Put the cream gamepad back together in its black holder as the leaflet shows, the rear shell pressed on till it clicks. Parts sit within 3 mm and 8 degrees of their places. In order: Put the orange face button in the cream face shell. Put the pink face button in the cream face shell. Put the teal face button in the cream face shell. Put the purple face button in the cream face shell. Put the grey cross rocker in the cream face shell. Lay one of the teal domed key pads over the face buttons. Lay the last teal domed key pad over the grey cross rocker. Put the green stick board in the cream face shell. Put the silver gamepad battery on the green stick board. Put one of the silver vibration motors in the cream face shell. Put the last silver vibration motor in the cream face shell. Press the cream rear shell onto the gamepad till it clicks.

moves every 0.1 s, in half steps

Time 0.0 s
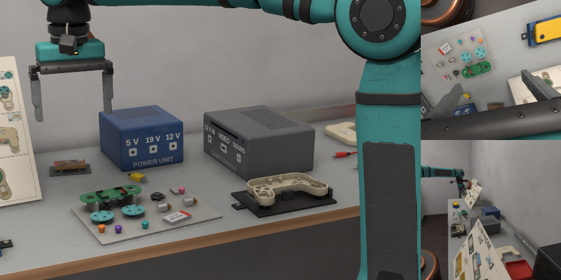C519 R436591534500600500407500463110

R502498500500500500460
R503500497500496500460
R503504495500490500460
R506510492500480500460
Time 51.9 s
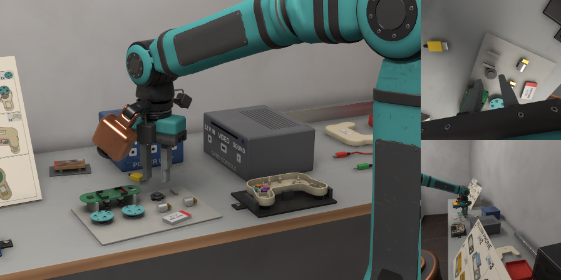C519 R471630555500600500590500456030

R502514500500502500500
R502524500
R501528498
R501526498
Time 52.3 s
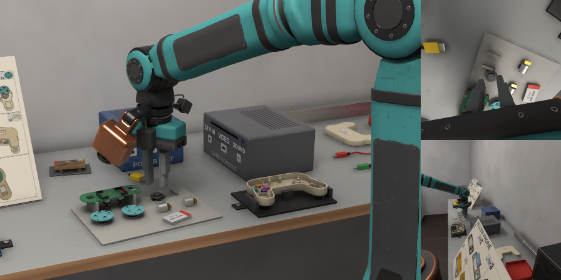C519 R471633555500600500589500455022

R501524498
R502518500
R502514500
R502508500
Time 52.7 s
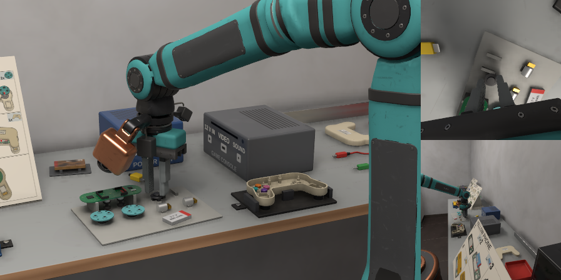C519 R471637555500600500589500455022

hold
R501502498
hold
hold
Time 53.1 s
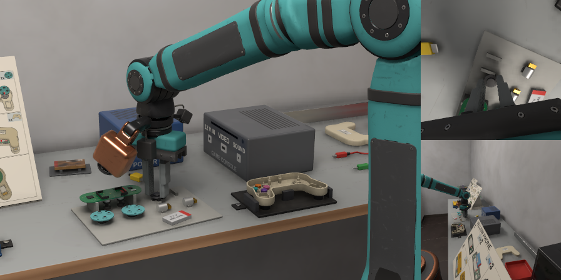C519 R471638555500600500589500455022

R502498500
R502498500500502500491
hold
hold
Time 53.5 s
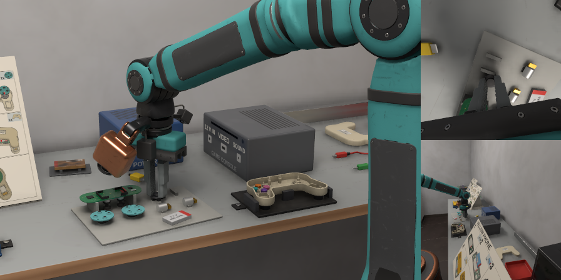C519 R471638555500600500589500454015

hold
R502496500
hold
R502490500
R501482498
R501476498
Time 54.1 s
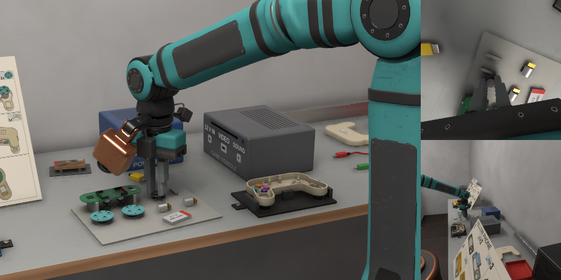C519 R471636555500600500589500454015

R501470498
R502472500
R502476500
R502484500
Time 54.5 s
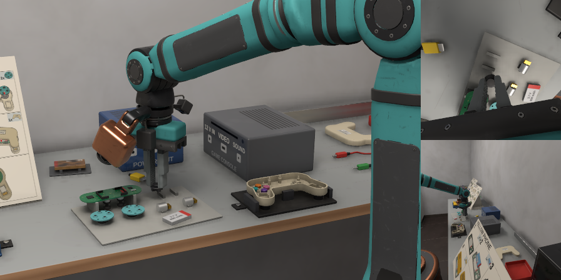C519 R471633555500600500589500454015

hold
hold
hold
R515486501
R530474505
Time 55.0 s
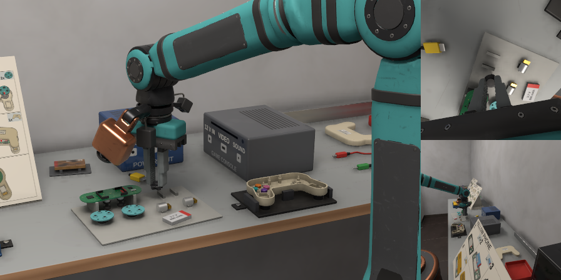C519 R471632555500600500589500454015

R554456509500502500500
R573444513
R595440516500504500500
R610440518500504500500
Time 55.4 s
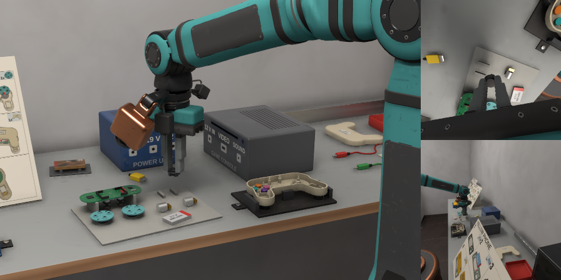C519 R481624557500600500589500454015

R622450517500506500500
R628462518502506500500
R634478518
R636490518501504498500
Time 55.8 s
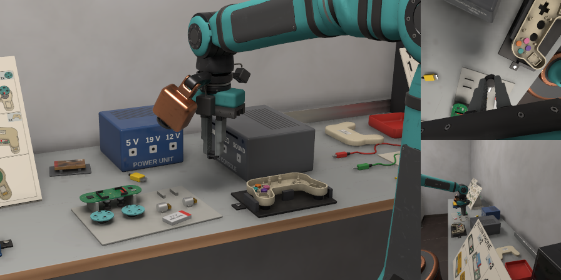C519 R501617560499600500587501451015

R636506518500504498500
R634518516500506498500
R629536515
R623548515501506498500
